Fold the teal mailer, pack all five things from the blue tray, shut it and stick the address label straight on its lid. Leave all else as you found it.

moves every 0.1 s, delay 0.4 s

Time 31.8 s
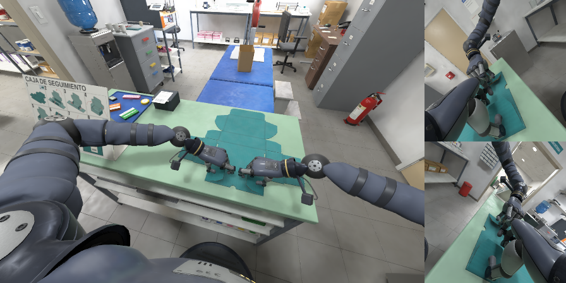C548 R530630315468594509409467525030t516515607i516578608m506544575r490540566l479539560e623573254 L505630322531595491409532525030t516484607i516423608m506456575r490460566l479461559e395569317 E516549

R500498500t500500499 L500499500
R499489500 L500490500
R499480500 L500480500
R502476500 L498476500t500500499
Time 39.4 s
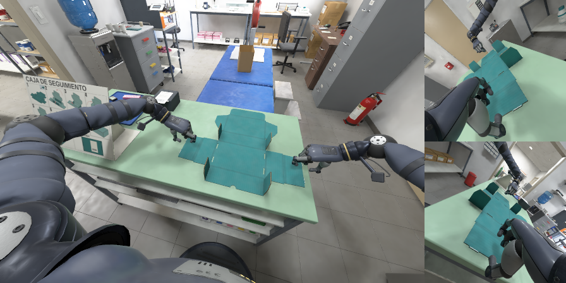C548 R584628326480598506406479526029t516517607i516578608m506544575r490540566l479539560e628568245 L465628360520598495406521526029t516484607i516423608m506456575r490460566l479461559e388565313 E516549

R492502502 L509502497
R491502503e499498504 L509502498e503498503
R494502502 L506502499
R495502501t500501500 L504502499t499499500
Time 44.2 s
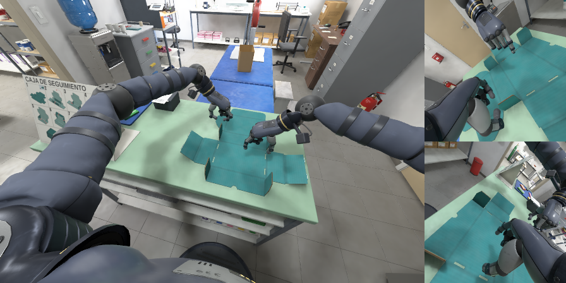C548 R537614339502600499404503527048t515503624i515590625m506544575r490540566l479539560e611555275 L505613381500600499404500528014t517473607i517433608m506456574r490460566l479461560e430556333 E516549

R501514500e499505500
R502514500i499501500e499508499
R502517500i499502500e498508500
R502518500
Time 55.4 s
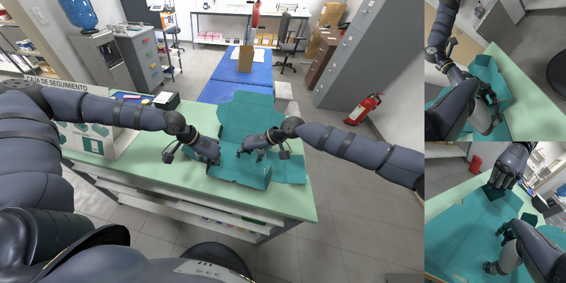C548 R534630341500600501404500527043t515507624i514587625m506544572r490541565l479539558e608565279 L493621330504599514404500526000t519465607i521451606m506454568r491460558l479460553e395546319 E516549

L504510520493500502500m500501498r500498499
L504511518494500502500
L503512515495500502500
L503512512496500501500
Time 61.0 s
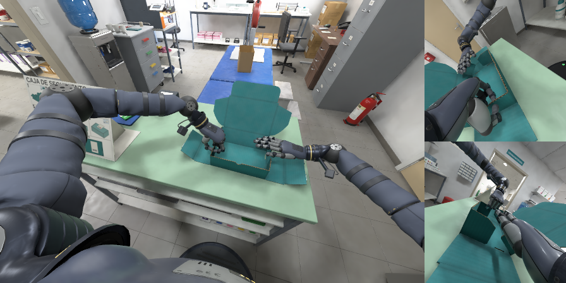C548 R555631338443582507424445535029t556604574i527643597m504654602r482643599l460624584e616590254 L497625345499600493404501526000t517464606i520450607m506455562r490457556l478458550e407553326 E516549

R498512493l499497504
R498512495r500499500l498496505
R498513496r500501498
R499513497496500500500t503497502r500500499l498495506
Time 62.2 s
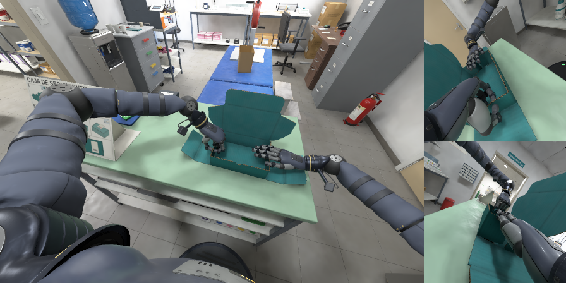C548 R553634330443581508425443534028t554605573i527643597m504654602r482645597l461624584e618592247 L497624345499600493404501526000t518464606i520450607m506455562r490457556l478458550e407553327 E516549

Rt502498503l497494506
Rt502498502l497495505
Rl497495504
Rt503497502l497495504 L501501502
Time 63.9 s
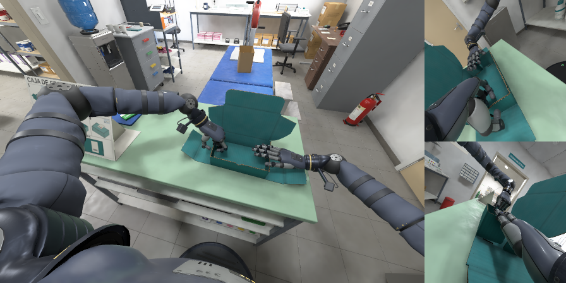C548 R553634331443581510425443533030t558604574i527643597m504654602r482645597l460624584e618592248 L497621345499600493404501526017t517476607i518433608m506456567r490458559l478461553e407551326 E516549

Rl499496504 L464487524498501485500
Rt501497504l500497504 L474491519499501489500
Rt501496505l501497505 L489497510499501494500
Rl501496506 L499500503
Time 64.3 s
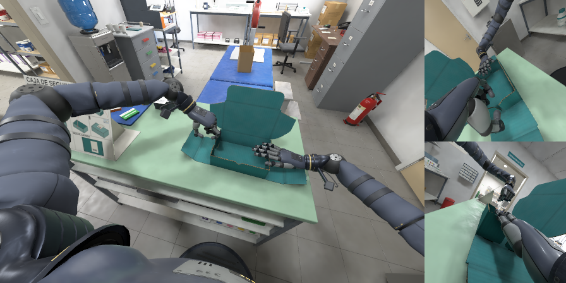C548 R553634331442581508425444534029t557604573i527643597m504654602r482645597l457627578e618592248 L488608351513599493405515527018t517476607i517430608m506456573r490460565l478461558e396551320 E516549

hold
R500512499t503497504l500496506 L501501501
Rl500496506
Rt501497504l500496506
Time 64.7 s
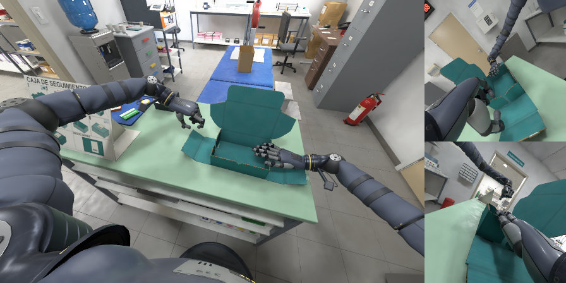C548 R553635331442581508425444535029t555604574i527643597m504654602r482645597l458625579e618592248 L477603358530595491409532528018t517476606i517430608m506456574r490460566l479461559e390555315 E516549

Rt501497504 L501501500
Rl499495506
Rt503497503l498495506
Rl498495506
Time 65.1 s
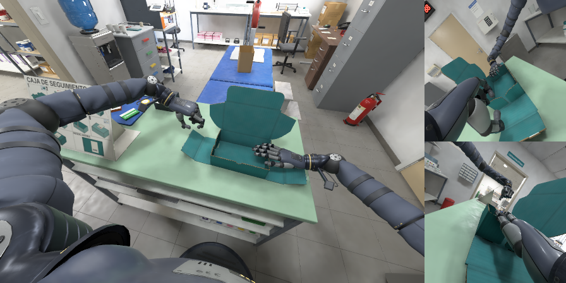C548 R553634331442581508425444535030t556604575i527643597m504654602r482645597l460625582e618592248 L477603358530595491409532528018t517476606i517430608m506456574r490460566l479461559e390555315 E516549

R500513500497500499500l498495506
Rl497494507 L501502502
Rt502498502 Lt500501502i500498503m500501502
Lt501507510i500491512m499499514
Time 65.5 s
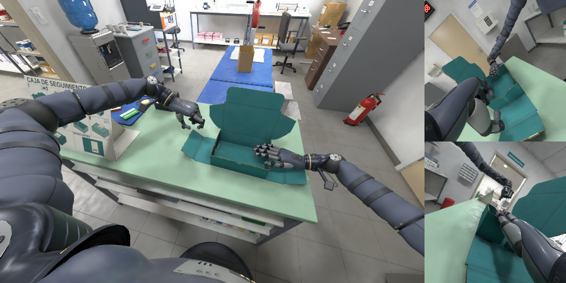C548 R553634331442581508425444534030t555604575i527643597m504654602r482645597l461624583e618592248 L477603357530595491409531528018t517476606i517430608m506456574r490460566l479461559e390555315 E516549

Rl497494506 Lt502519517i501477517m498485536
R501514500 Lt502529514i503471512m499453546
Lt499527506i505480504m501442534
Rt500498502 Lt498516500i506492499m502459512
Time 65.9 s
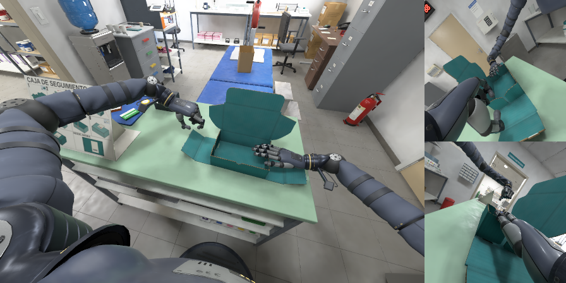C548 R553634331442581509425443534030t556603575i527643597m504654602r482645597l461623585e618592248 L477603358530595491409531528019t517476607i517429609m506456574r490460566l479461559e390555315 E516549

Rl496496504 Lt497507499i504496499m501478501
hold
Rt501498503l496496504
Rt500498503
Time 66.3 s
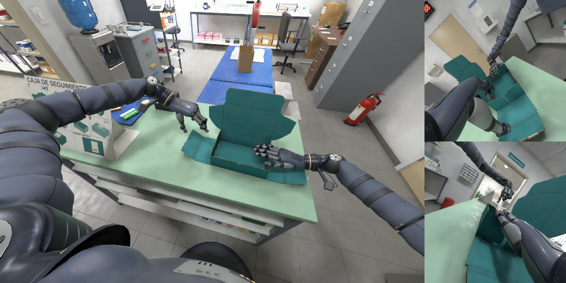C548 R553634331443581509425443533030t556604575i527643597m504654602r482645597l461622586e618592248 L477603358530595491409531528083t518505625i520398625m505415625r490460566l479461559e390555315 E516549

Rt500499503 Lt500496501i500501501m500502500
Rt501498503 L496502505499500498500t500485501i500510501m500510499
Rt500498503l497496504 L490503508498500496500t500484501i500513501m500512500
Rt501498503 L485505511498500493500t500487500i500513500m500512500
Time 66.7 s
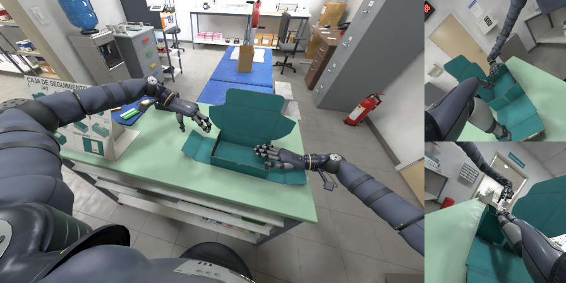C548 R553634331443581509425443533030t556604574i527643597m504654602r482645597l460623585e618592248 L477603358530595491409531528096t515512623i524394624m506393626r490460566l479461559e390555316 E516549

Rt501498503 L483507513497499492500t500489500i500511500m500512500
Rl497495505 L485511511497499493500i500511500m500512500e499517498
L489515509498500494500i500505500m500505500e500520497
L493518506i500504500m500505500e502519499
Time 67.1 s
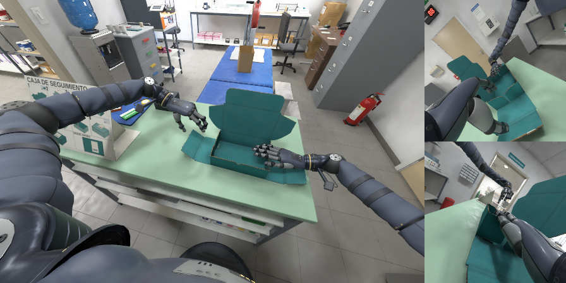C548 R553634331443581509425443533029t555604574i527643597m504654602r482645597l460623585e618592248 L474604359534593489411536528077t516497624i524406626m506404625r490460566l479461559e389557315 E516549

L498518504499500499500t500496500i500501500m500501500e502517498
L500518503t499500500
L501517502m500501500
L502516502t500501500e503511500
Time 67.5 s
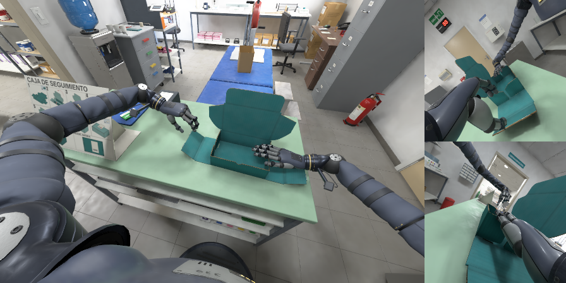C548 R553634331443581509425443533029t556604574i527643597m504654602r482645597l460623585e618592248 L469608363544589487415546526057t516488624i524417625m506416625r490460566l479461559e389563313 E516549

Rl497496504 L504516502e503512499
L506514501
L508511500
L510508499
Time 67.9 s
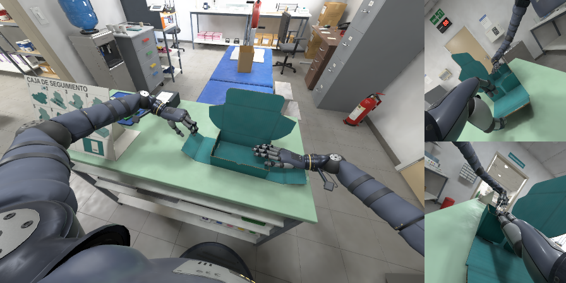C548 R553634331443581509425443533029t556604574i527643597m504654602r482645597l460623585e618592248 L468615363544589486415547526055t515488624i524418625m506417625r490460566l479461559e390569313 E516549

Rt501497503 L512507498
L513503498499500497500
L515497498498500494500e504511499
Rt503497503 L516493498498500493500e504514498
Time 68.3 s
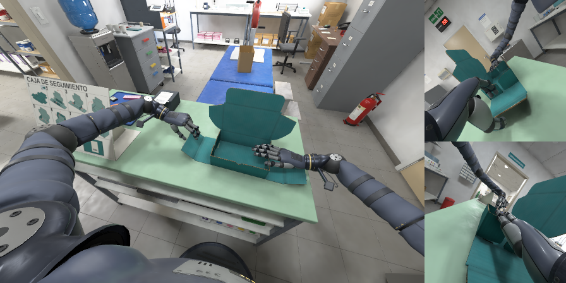C548 R553634331443581509425443533029t556604574i527643597m504654602r482645597l460623585e618592248 L471620362544589486415546526054t515488624i524418625m506418625r490460566l479461559e391573313 E516549

Rt504497503 L515490497498500493500e503513498
Rt504497503l498495504 L517484497498500495500
L522478495t500499500
Rt499498503 L527476494
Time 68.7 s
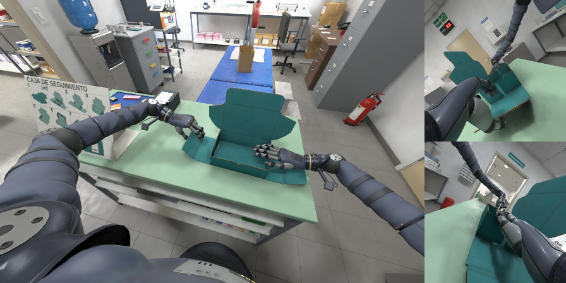C548 R553634331443581509425443533030t555603574i527643597m504654602r482645597l460623585e618592248 L476620360549586485418552525055t515488624i524418625m506418625r490460566l479461559e393576313 E516549

Rt499498503l497497503 L530477493
Rl497498503 L533480493t500497500
Rt497499504l498498503 L535484492t500496500
Rt498498504 L534491492e512498509
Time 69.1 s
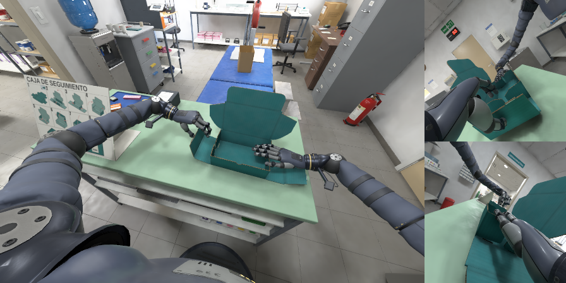C548 R553634331443581508425443534030t558603574i527643597m504654602r482645597l460621586e618592248 L485611358554582483421557524057t515490624i524418625m506418625r490460566l479461559e394578313 E516549

Rt498498504l498495506 L533496492t500496500e513498509
L527500494t500496500
R501514500t498499503l498494506 L520503496
Rt498499503 L500502503500500500500
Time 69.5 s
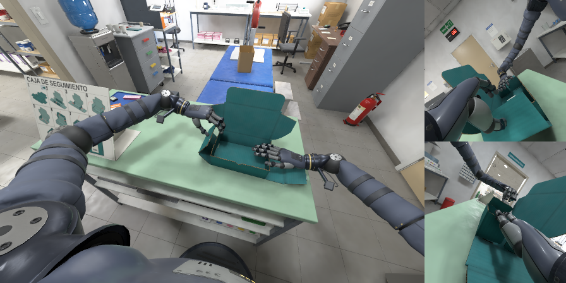C548 R553634331443581508425443534030t555604574i527643597m504654602r482645597l460624584e618592248 L499603354554582483421557524056t515489624i524418625m506418625r490460566l479461559e397577317 E516549

Rt498499503 L477498510501500502500t500499500
Rt498499503 L463495514501500504500
L460495515501500505500t500502500e482486492
Rt498499503 L460495515501500505500e483486492
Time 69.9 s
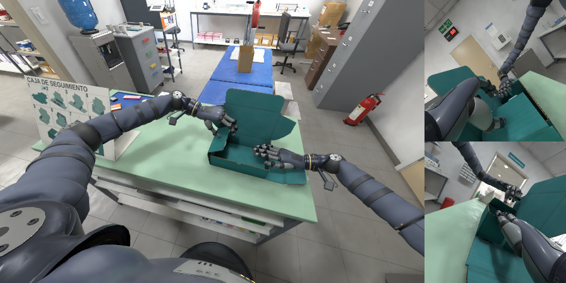C548 R553634331443581509425443533029t552604575i527643597m504654602r482645597l460622586e618592248 L508602351554583483421556524052t514486624i524418625m506418625r490460566l479461559e402577320 E516549

Rt499499502 L460495515501500505500t500502500e485488492
L460499515501500504500e487492492
Rt500499502 L460505515500500503500e489495492
L465509513e492498494
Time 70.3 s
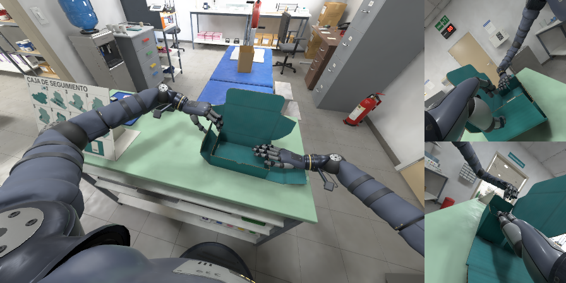C548 R553634331443581509425443533029t550605575i527643597m504654602r482645597l460622586e618592248 L492600356549586485418551525053t515486624i524418625m506418625r490460566l479461559e396573317 E516549

Rt500499502 L474509510
Rt500499501 L485507507
hold
hold
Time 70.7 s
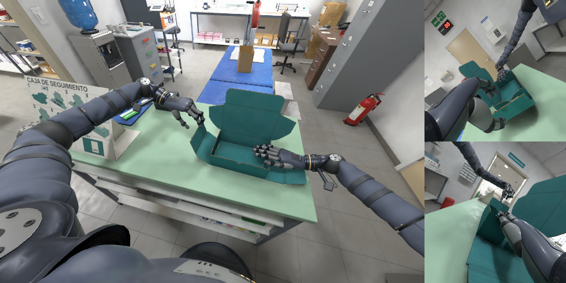C548 R553634331443581509425443533028t549605575i527643597m504654602r482645597l460622586e618592248 L474600361545588487415547526054t515487624i524418625m506418625r490460566l479461559e390569313 E516549

hold
Rt500499502l498496504 L501501502
L499505502
L496515504
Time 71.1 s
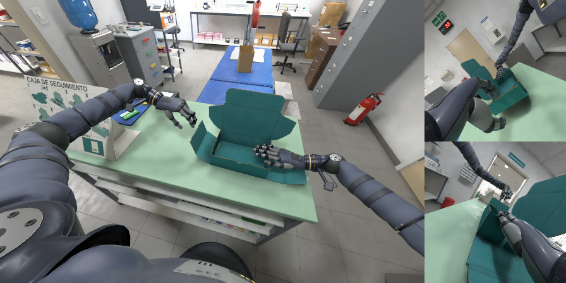C548 R553634331443582509425443533028t548606574i527643597m504654602r482645597l460622585e618592248 L468602363545588486415547526054t515487624i524418625m506418625r490460566l479461559e388569312 E516549

L496525504500501500500
Rl497496505 L505529501
L515525498499500499500
Rl498496505 L519512496499500497500
Rt500500501l497496505 L521501496498500494500
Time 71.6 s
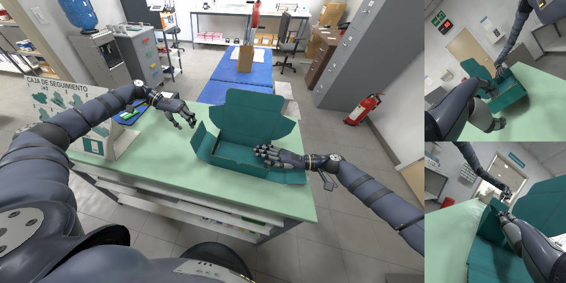C548 R553634331443582509425443533028t548606574i527643597m504654602r482645597l460622585e618592248 L467605363544589486415547526054t515487624i524418625m506418625r490460566l479461559e388570312 E516549

Rl497494506 L525497495497500493500m501501500e504504501
L529497493497500493500e506507502
Rt501499501 L531499493498500493500e509515501
Rt502498500 L530502493498500494500
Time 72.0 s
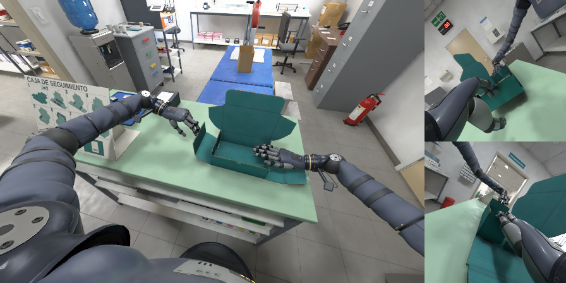C548 R553634331443582510424443533028t548606575i527643597m504654602r482645597l460624584e618592248 L471613362547587485417549526054t515487624i524418625m506418625r490460566l479461559e391575312 E516549

Rt502498500 L529503494
Rt500500501l497494505 L528505494500500502500
Rt500500501 L528508494502500507500
Rt498500502l496495503 L527511494503499511500
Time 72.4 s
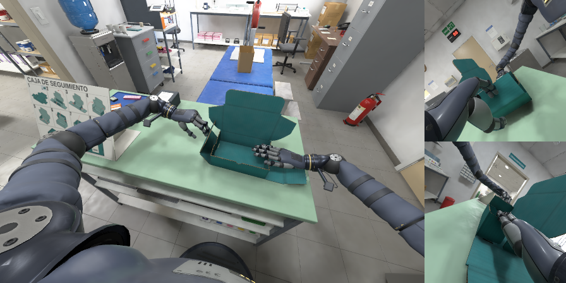C548 R553634331443582510424443532028t550606575i527643597m504654602r482645597l460623585e618592248 L483611358556581482423559524054t515487624i524418625m507419625r490460566l479461559e394579313 E516549

Rt498499501 L526511495504500515500m499499500
Rt498500501l497496503 L523509496505500517500
Rt497500501l497496503 L518509497506500520500e514479516
Rt497500502l497496502 L512508499507500521500m500499501e514475516
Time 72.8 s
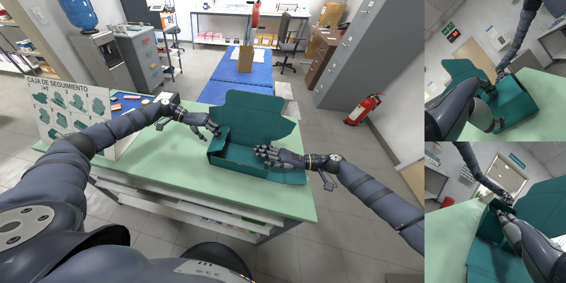C548 R553634331443582510424443532029t553605574i527643597m504654602r482645597l461623586e618592248 L495613355555582483422557525053t515487624i524418625m507419625r490460566l479461559e398582315 E516549

Rl497496502 L509507500507500521500e516476515
Rt497500502l497497501 L507507501506500518500t500497500i500501500m500500501
Rl497498500 L504505502503500510500t501492500i500503500m500503500r500500499l500500499
Rl498498501 Lt501486499i500506500m500506499r500500497l500500497
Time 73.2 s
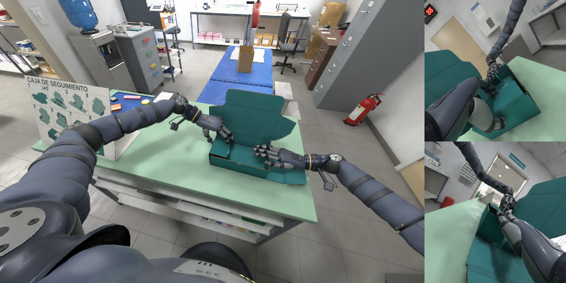C548 R553634331443582510424443532029t552605574i527643597m504654602r482645597l460623586e618592248 L503617352532594489410534528056t515489624i524418625m506418625r490460566l479461559e404576321 E516549

Rl498498499 Lt501484499i499506500m500506499
Rl498498500 L502502502t500487499i499504500m500505499r500500497l501499497
Rt500499501l498500498 Lt500490499i500503499m500504499r500500497
Rl498498500 Lt500492500i500502500m500503499l501499498
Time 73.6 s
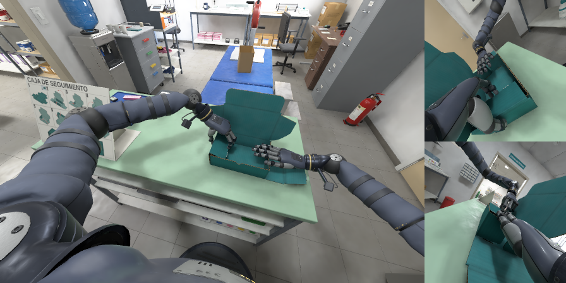C548 R553634331443582510424443532028t550605575i527643597m504654602r482645597l460624584e618592248 L505619352508600498405508530057t515491624i524419625m506418626r490460566l479461559e410568326 E516549

Rt502498502 Lt500494500i500501500m500502499r500500497l500500498
Rt501498503l499497503 Lt499495500i500501500r500499498l500500498
Rl499497504 Lt499496500i500500499m500501500l500500499
Rl499497505 Lt499494500i500501500m500503500r500499501l500500501
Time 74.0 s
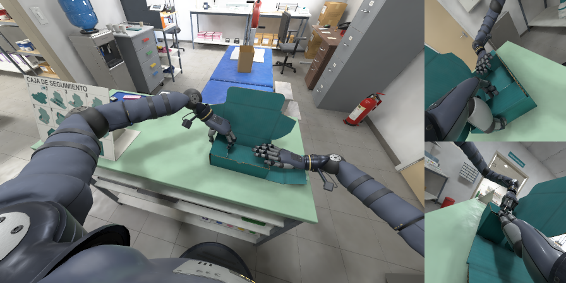C548 R553635331443582508425444534027t548607573i527643597m504654602r482645597l459625581e618592248 L505619351508600498405508530054t516489624i524421625m506419626r490460562l479460555e410568326 E516549

Rt501498504 L501503504500500501500t500487499i500504500m500506499
Rt500498504l500496506 L500504505t500480498i499508500m500510498r499499500l500499500
R500511501 L500505505500501502500t500480497i499509499m499511497r499499498l500499498
Rt501498503l500496506 L500505504t500479497i499510499m499513497
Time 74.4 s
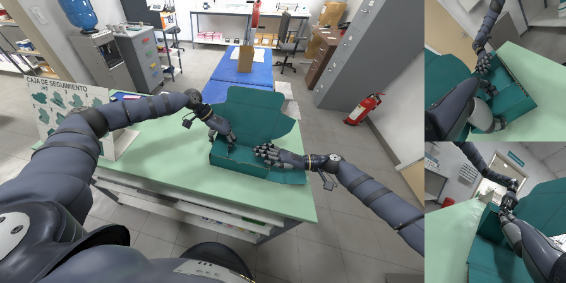C548 R553635331443582508425444535027t548606573i527643597m504654602r482645597l459625580e618592248 L505619351508600498405508530055t516489624i524420625m506418625r490459559l479460553e410568326 E516549

R501511501 L500505503500500501500r500499497l500500498
L500506503t500481496i499511498m500510498
R501512501t502498502 L501506502t500481496i499509498
Rl498495506 L501506502t499482496m500504500
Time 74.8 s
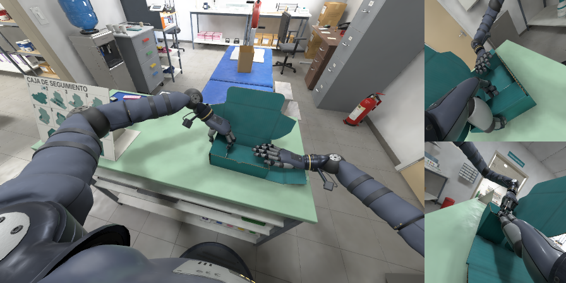C548 R553635331443581508425444534027t548606575i527643597m504654602r482645597l460624582e618592248 L504620352505600498405506530051t516487624i524422625m506419626r490458559l478459553e411568327 E516549

L501507502l500499499
L502507502i500504500
L502506502
Rl497494506 L502506502t500484497i500505500m500503500
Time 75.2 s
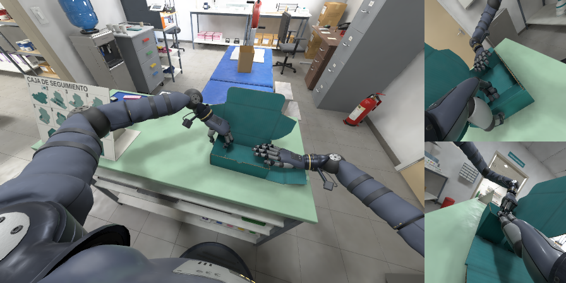C548 R553634331443582508425444534028t549606575i527643597m504654602r482645597l460624583e618592248 L503621353504600498405505530030t516477623i523432624m506431623r490457557l478459552e411568327 E516549

Rt501499501l497494507 L501506502i500505499m500505499
L501505501t500485497i500505499m500505499
L502506501i500505499
Rl498493508 L501506502
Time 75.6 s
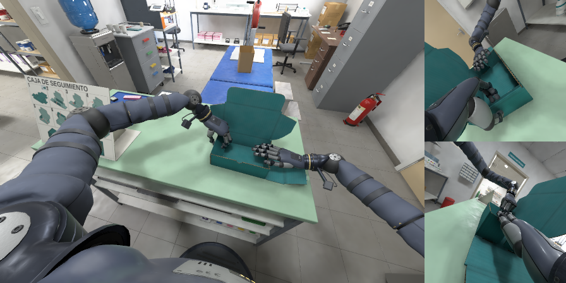C548 R553634331443582509425444534028t550605575i527643597m504654602r482645597l460624583e618592248 L502622353504600499405505530024t516473623i523435624m506434623r490457556l478458551e411569326 E516549

Rl498492508
Rt501499501
Lt500485496i499508498m500506498
Rt500500501l497494507
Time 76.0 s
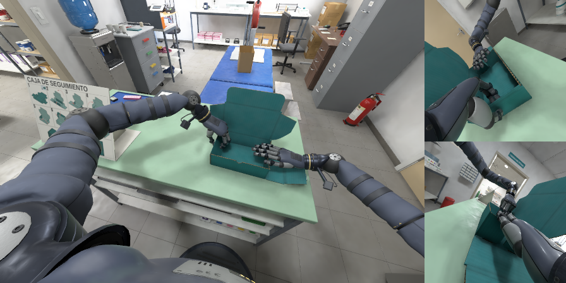C548 R553634332443582509425443533028t550605575i527643597m504654602r482645597l460624583e618592248 L501623354505600499405505530019t515470623i523436624m506436623r490457556l478458551e410569326 E516549

Lt500482494i499509497m500508497
Rl498493507 L502505501500500501500t502469487i498515494m499514494l501501501
Rt502499500l499491509 L501505502t504462482i497519493m499517492
Rt502499499 L501505502500501502500t504462482i497519493m499518492
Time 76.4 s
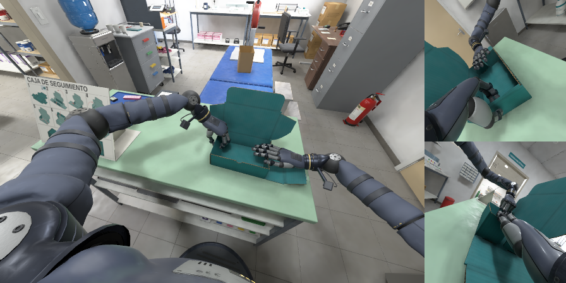C548 R553634332443582510424443533028t549605575i527643597m504654602r482645597l460622586e618592248 L501623354505600499405505530018t515470623i523437624m506436623r490457556l478458551e410569326 E516549

Rt505499499 L501504502500501503500m500518491
L502504502501500503500i498520492l500499499
Rl499493506 L502505502501500504500t504466483m499518490
Rl499493506 L501507501i497519492m497518490
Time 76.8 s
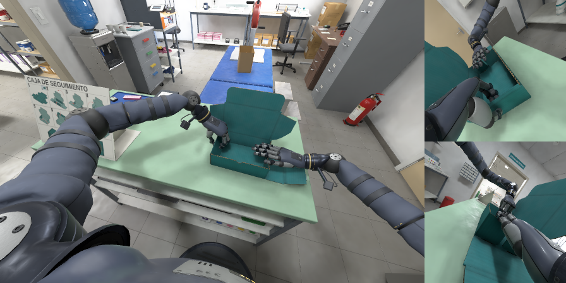C548 R553633332443582511424443532028t550605576i527643597m504654602r482645597l459623585e618592248 L501623354504600499405504530014t515467622i523438624m506438623r490457556l478459551e410569326 E516549

Rl499493506 L501510501500500503500
Rl499493506 L501513502500500504500
Rt501500500l499494505 L501516502501501505500
Rl499494505 L501518502501500505500t506466482i498516493m501514494
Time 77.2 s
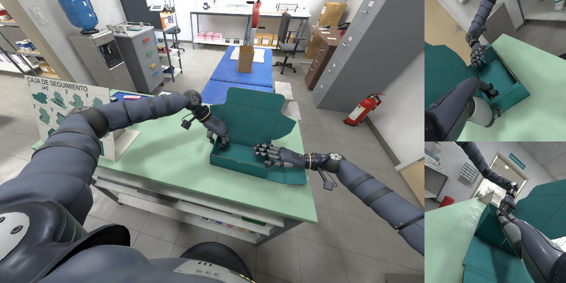C548 R553633332443582511424443532029t555604575i527643597m504654602r482645597l460623586e618592248 L500623354499600501405499530010t515465622i524440624m507439623r490457556l478458551e411568327 E516549

Rt501500500l499494505 L501520502500500505500
Rt499501500l500494505 L501522502499500505500
Rl500494504 L501523502499500504500e506503502
L500524502498500504500
